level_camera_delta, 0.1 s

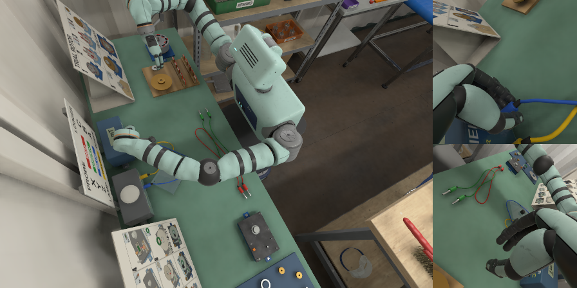R -174 656 678, 0 100 0, 43 0 -90, 23, tips 13 22 104, 18 57 105, 3 57 105. L -256 816 400, 3 100 1, 45 -1 -89, 15, tips 15 -25 104, 17 -52 106, 4 -53 105. Base. Camera 859, 9 90 43, 99 -10 0

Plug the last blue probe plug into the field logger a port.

R501500500500500500501t501500500i500500500m500500500 L510500505499502502485t499487497i500512496m499505499 B500500500
